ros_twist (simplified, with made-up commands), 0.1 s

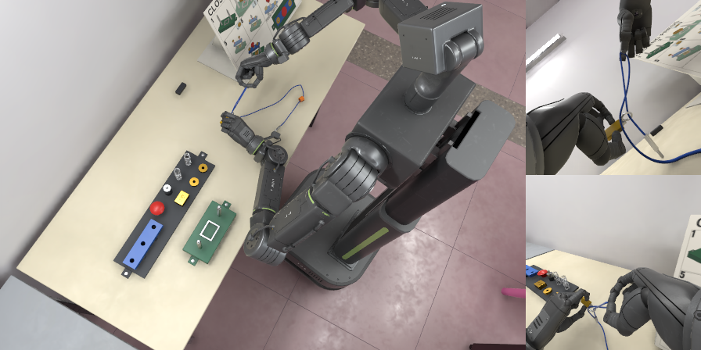R 474 63 148, -22 63 -75, 94 33 0, 0, tips 15 33 91, 18 42 92, 6 38 53, -8 36 47, -18 35 43. L 484 157 68, 88 3 -47, -47 -2 -88, 5, tips 15 -26 90, 15 -50 92, 6 -38 53, -8 -36 47, -18 -35 43. Base. Camera 80 643 1292, 15 -32 -94, -79 -60 8

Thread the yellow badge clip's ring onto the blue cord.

right_twist: {linear: {x: -0.005, y: 0.056, z: 0.027}, angular: {x: 0.00, y: 0.00, z: 0.00}}
right_gripper: {position: 0.000}
right_thumb: {thumb_x: 0.000, thumb_y: 0.000, thumb_z: 0.000}
right_index: {index_x: 0.000, index_y: 0.000, index_z: 0.000}
right_middle: {middle_x: 0.000, middle_y: 0.000, middle_z: 0.000}
right_ring: {ring_x: 0.000, ring_y: 0.000, ring_z: 0.000}
right_little: {little_x: 0.000, little_y: 0.000, little_z: 0.000}
left_twist: {linear: {x: -0.006, y: 0.057, z: 0.005}, angular: {x: 0.00, y: 0.00, z: 0.00}}
left_gripper: {position: 0.000}
left_thumb: {thumb_x: 0.000, thumb_y: 0.000, thumb_z: 0.000}
left_index: {index_x: 0.000, index_y: 0.000, index_z: 0.000}
left_middle: {middle_x: 0.000, middle_y: 0.000, middle_z: 0.000}
left_ring: {ring_x: 0.000, ring_y: 0.000, ring_z: 0.000}
left_little: {little_x: 0.000, little_y: 0.000, little_z: 0.000}
cmd_vel: {linear: {x: 0.000, y: 0.000}, angular: {z: 0.00}}
